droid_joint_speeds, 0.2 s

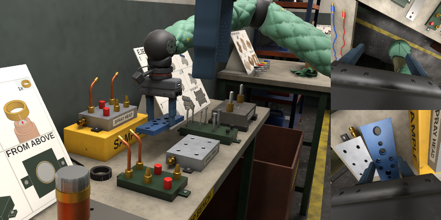R joints 121 33 -115 107 -63 77 -11, 716 -74 93, -6 2 -100, 97 -25 -7, 58. L joints 148 73 -109 116 -58 116 -133, 515 453 351, 0 0 -100, 0 -100 0, 110. Torso joints 504. Camera 465 835 403, 25 -93 -28, -96 -27 4

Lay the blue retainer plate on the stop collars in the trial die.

[0.23, 0.22, 0.08, 0.08, 0.16, 0.26, -0.11, 0.56, 0.00, -0.01, 0.00, -0.01, 0.00, 0.00, 0.00, 0.00, -0.002]
